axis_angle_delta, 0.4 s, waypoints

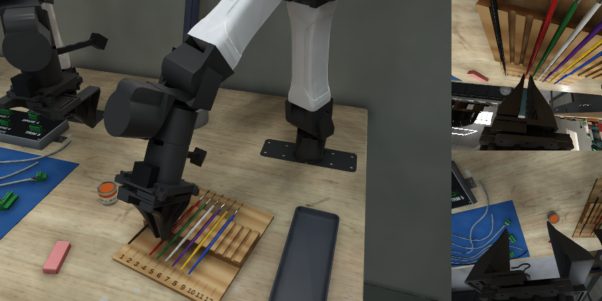R 268 -106 132, 0 0 -100, 1 100 0, 75. L 391 116 36, 49 -11 -86, 21 98 0, 9. Camera 772 332 481, -79 -24 -56, -30 95 1

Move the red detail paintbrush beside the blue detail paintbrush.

right position: 0.0 0.0 0.0; rotation: 0.11 0.30 0.95 0.1
left position: -0.2 0.1 -1.4; rotation: 0.19 0.87 0.46 0.5
